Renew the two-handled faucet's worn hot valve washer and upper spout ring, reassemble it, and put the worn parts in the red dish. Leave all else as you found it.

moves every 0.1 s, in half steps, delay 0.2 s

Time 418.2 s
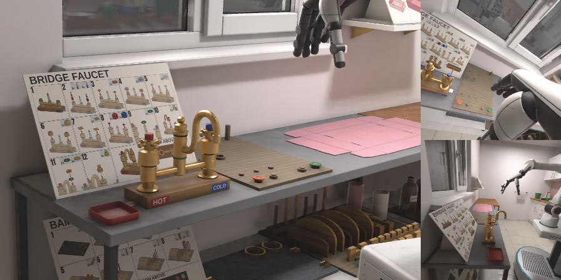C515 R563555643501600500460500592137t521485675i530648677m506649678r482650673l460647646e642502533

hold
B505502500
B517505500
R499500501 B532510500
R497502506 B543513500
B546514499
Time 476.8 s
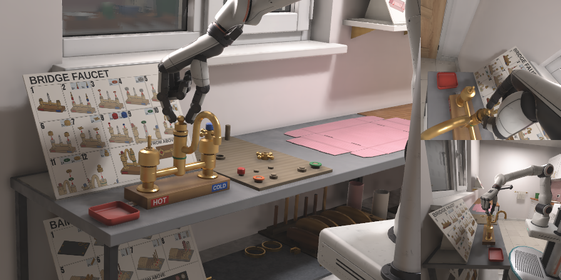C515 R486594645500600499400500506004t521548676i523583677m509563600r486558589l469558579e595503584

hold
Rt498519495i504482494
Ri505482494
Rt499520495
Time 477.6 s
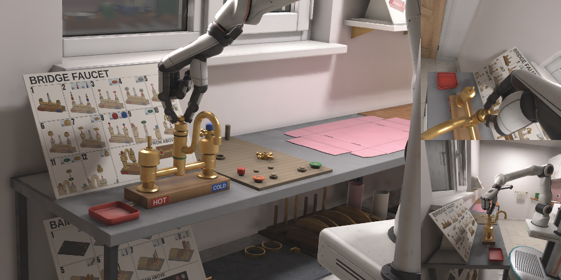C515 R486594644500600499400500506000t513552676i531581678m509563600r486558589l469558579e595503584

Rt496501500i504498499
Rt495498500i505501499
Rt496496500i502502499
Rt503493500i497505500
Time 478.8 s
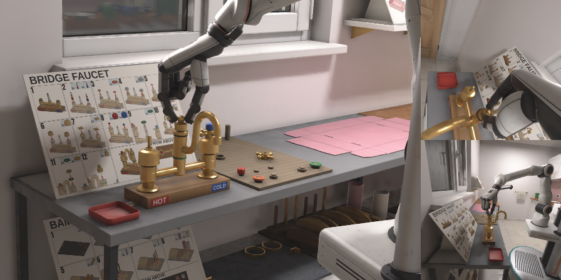C515 R486594645500600499400500506004t521548676i523583678m509563600r486558589l469558579e595503584

Rt498518495i504482494
Rt499519495i505482494
Rt499520495
Rt500521495i503481494
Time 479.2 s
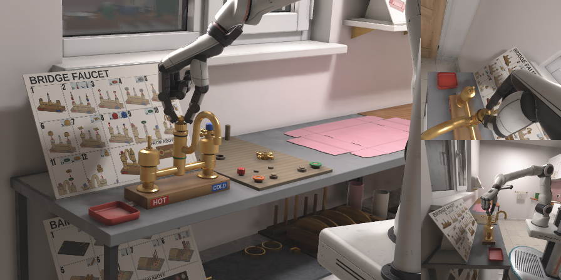C515 R486594645500600499400500506003t518549677i525582678m509563600r486558589l469558579e595503584

Ri502481494
Rt502521496i501480494
Ri500480493
Rt496502500i504497499
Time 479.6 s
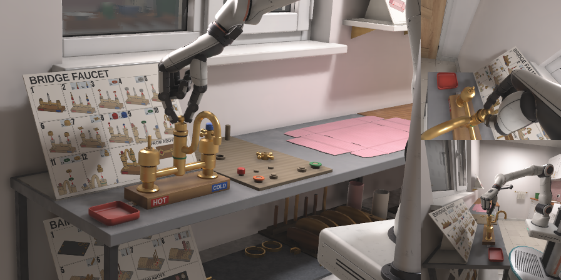C515 R486594644500600499400500506000t512552677i531580679m509563600r486558589l469558579e595503584

Rt495499500i505500499
Rt496497500i503501499
Rt500495500i499504500
Rt507493500i493506500
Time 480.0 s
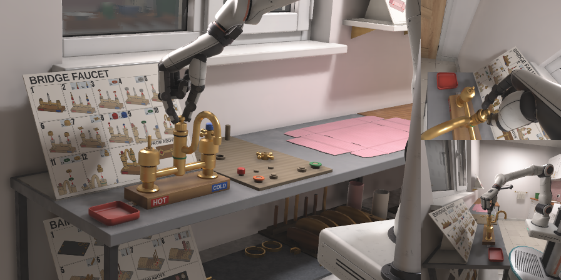C515 R486594645500600499400500506000t506554677i537579678m509563600r486558589l469558579e595503584

Rt512492500i488507500
Rt513494500i488505500
Rt508501499i493498499
Rt504511497i498489497
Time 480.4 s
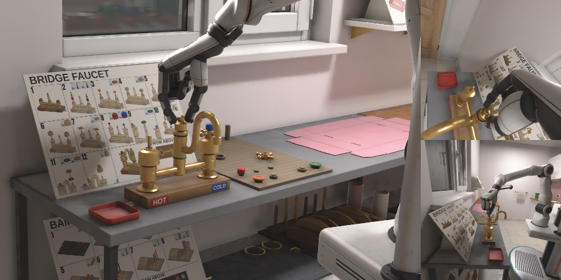C515 R486594645500600499400500506008t516546677i528586678m509563600r486558589l469558579e595503584

Rt502518496i501482496
Rt499518495i503482495
hold
Rt499518495i504482494
